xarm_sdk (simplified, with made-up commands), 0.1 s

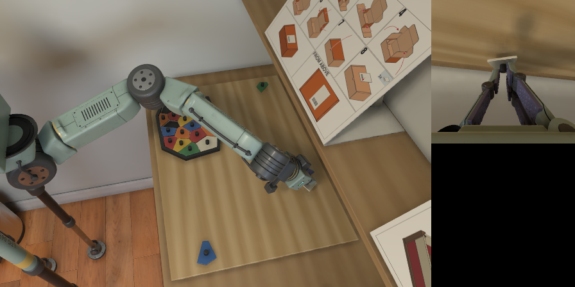R 940 -214 77, 64 9 -76, -14 99 0, 12. Base. Camera 542 -578 859, 19 58 -80, 95 -31 0
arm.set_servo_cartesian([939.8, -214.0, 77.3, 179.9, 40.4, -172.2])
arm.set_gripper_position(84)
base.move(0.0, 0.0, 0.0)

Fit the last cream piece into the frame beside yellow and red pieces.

arm.set_servo_cartesian([900.4, -174.2, 78.1, 179.8, 40.0, -172.1])
arm.set_gripper_position(60)
base.move(0.1, 0.1, 0.0)
